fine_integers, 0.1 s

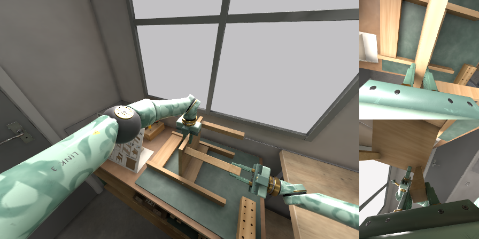R 415 -206 261, 41 91 1, -78 35 -53, 32. L 561 -11 275, 0 1 -100, -41 -91 0, 20. Base. Head 3 36. Camera 120 5 734, 80 5 -59, 6 -100 0
41514,-20598,26147,-11933,10419,4689,3155,56128,-1137,27460,-30682,6544,75,1984,0,0,0,591,6347

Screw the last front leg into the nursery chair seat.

41460,-20624,25807,-14099,6907,602,0,56094,-1175,27438,-30703,6613,86,0,5,3,1,593,6348
